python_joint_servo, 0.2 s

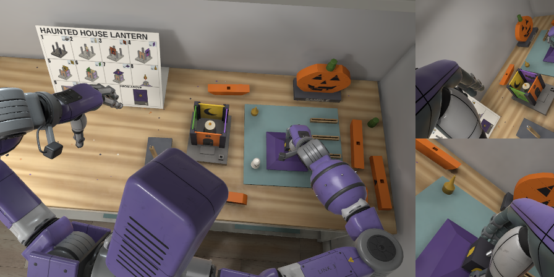R joints 117 68 -106 101 63 -42 39, 559 -311 88, 0 0 -100, 99 14 0, 36, tips 15 20 125, 23 71 125, 6 71 125, -10 40 66. L joints 147 55 -54 114 109 -108 43, 351 180 501, 0 0 -100, -91 42 0, 96, tips 15 12 123, 21 -106 124, 4 -106 125, -13 -107 122. Torso joints 415. Base. Camera 111 -113 1146, 36 8 -93, 20 -98 0
right.servo_j([2.038, 1.180, -1.857, 1.765, 1.100, -0.728, 0.679])
right.gripper.move(0.036)
right.move_thumb(0.015, 0.020, 0.125)
right.move_index(0.023, 0.071, 0.125)
right.move_middle(0.006, 0.071, 0.125)
right.move_ring(-0.010, 0.040, 0.066)
left.servo_j([2.569, 0.968, -0.935, 1.987, 1.909, -1.885, 0.759])
left.gripper.move(0.096)
left.move_thumb(0.015, 0.012, 0.123)
left.move_index(0.021, -0.106, 0.124)
left.move_middle(0.004, -0.106, 0.125)
left.move_ring(-0.013, -0.107, 0.122)
torso.move(0.415)
base.move(0.000, 0.000, 0.000)

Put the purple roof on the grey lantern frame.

right.gripper.move(0.017)
right.move_thumb(0.016, 0.037, 0.121)
right.move_index(0.023, 0.063, 0.123)
right.move_middle(0.006, 0.063, 0.123)
right.move_ring(-0.010, 0.040, 0.063)
